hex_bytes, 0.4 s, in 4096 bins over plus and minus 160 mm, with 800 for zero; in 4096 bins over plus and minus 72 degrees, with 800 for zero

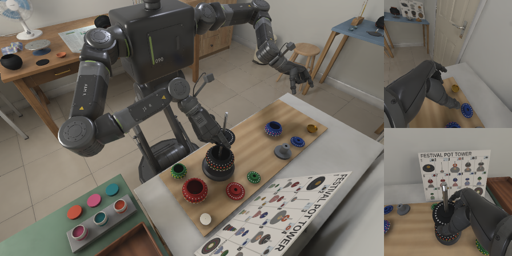R 104 526 457, 57 80 19, 29 2 -96, 52, tips 15 2 124, 15 93 125, 6 44 64, -10 41 58, -22 41 52. L 480 520 724, 34 67 -66, -89 0 -46, 64, tips 15 7 124, 15 -100 125, 6 -44 74, -10 -40 66, -21 -39 60. Base. Camera 1515, 0 73 68, 100 1 0

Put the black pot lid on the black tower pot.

60C80CA978008008009BE800800800800800800800800800800800800800800800800800800800800800563800800800800800800800800800800800800800800800800800800
